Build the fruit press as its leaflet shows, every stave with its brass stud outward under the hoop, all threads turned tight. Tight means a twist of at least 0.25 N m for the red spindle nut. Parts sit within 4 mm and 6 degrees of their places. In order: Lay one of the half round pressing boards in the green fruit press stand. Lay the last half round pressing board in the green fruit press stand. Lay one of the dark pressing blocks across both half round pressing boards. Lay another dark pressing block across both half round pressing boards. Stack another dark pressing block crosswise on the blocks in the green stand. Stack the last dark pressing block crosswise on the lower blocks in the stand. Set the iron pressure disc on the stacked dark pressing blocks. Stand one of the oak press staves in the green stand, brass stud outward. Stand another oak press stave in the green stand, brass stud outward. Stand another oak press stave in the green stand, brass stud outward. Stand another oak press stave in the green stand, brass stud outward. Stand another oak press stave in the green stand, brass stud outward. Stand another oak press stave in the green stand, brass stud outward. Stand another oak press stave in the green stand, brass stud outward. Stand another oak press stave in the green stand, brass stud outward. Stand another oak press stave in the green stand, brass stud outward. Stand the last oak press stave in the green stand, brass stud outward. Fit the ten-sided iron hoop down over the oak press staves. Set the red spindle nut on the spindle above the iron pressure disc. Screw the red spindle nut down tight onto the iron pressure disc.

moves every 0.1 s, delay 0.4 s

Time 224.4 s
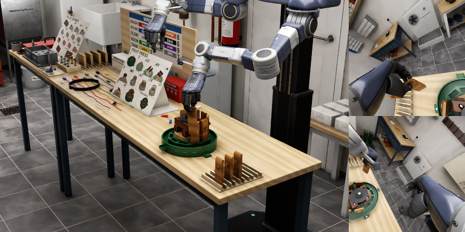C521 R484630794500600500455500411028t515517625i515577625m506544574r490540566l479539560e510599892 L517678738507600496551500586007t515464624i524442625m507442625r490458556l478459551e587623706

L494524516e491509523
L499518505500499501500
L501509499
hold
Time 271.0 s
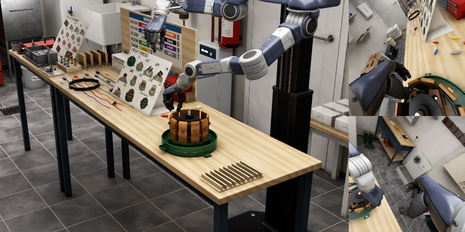C521 R484630794500600500455500411028t515517625i515577625m506544574r490540566l479539560e510599892 L502695786502600505584501445020t515471624i524436625m506435625r490460566l479461559e577627717

L495492463506473499500t500505500i500496500m500496500
L495492464506474499500t500504500i500497500m500496500e513504492
L496493468505476500500t500505500i500496500m500496500e510503494
L496494472505479500500i500496500m500496500
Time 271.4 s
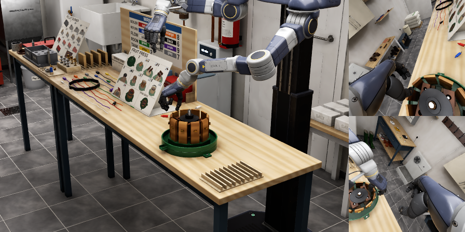C521 R485630794500600500455500411028t515517625i515577625m506544574r490540566l479539560e510599891 L499690771502599514598501480031t515476624i524430625m506430625r490460566l479461559e583626710

L498496480504485500500t501503500
L499498486502491501500
L500498494500496501500
hold
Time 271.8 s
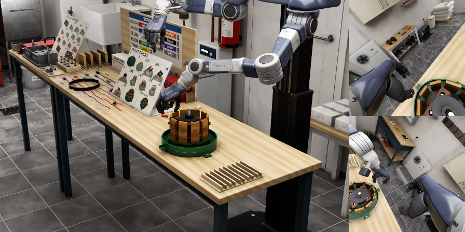C521 R485630794500600500455500411028t515517625i515577625m506544574r490540566l479539560e510599892 L496687757495597523598500518041t514481624i524425625m506425625r490460566l479461559e589628706

hold
L502500500500500500500
hold
B500498500
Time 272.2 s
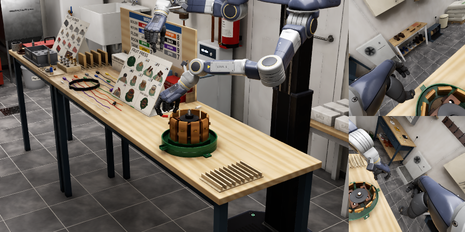C521 R485630794500600500455500411028t515517625i515577625m506544574r490540566l479539560e510599892 L494686751492597525595500530045t515483624i524423625m506423625r490460566l479461559e592630706

L501499500 B500495500
B499490500
B499486500
B499483501
B499479501
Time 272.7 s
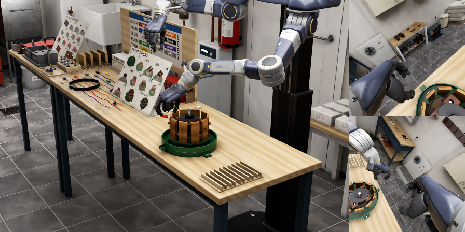C521 R485630794500600500455500411028t515517625i515577625m506544574r490540566l479539560e510599892 L494686752492597525595500530045t515483624i524423625m506423625r490460566l479461559e592630706

B499475500
B499472500
B498468501
B498465501
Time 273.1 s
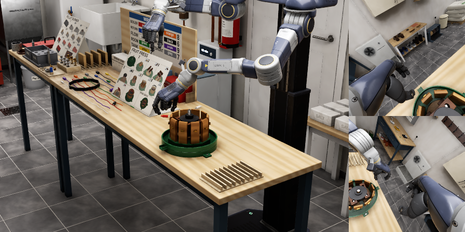C521 R482630799500600500455500411028t515517625i515577625m506544574r490540566l479539560e507599897 L492686756492597525595500530045t515483624i524423625m506423625r490460566l479461559e589630711

B498462501
B498458501
B497455501
B497453501
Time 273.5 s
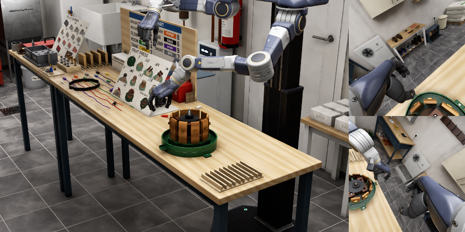C521 R476630809500600500455500411028t515517625i515577625m506544574r490540566l479539560e501599907 L485686767492597525595500530045t515483624i524423625m506423625r490460566l479461559e583630722

B497450501
B498447501
B497445501
B497443501
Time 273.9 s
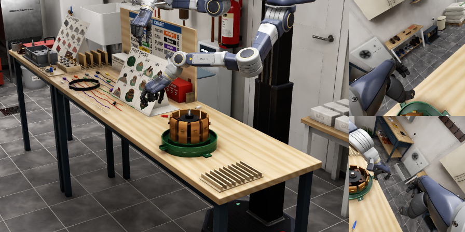C521 R467630825500600500455500410028t515517625i515577625m506544574r490540566l479539560e491599923 L477686782492597525595500530045t515483624i524423625m506423625r490460566l479461559e574630737

B497441502
B497440502
B497438501
B497437501
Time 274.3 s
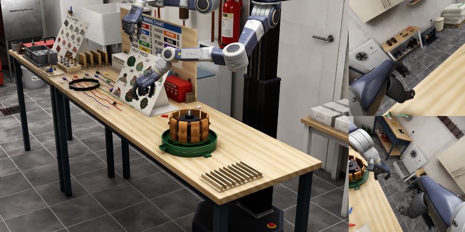C521 R455630845500600500456500410028t515517625i515577625m506544574r490540566l479539560e479599943 L465686802492597525595500531045t515483624i524423625m506423625r490460566l479461559e563630757

B496436501
B496435501
B497434502
B497434502
